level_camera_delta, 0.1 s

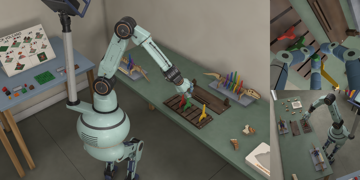R 268 1155 1349, 46 85 28, 84 -31 -44, 10, tips 0 -9 147, 17 9 147, -8 7 145. Base. Camera 1282, -3 64 77, 100 5 0

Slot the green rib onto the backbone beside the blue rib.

R500500500500500500490t500509496i500500500m505495497 B500500500
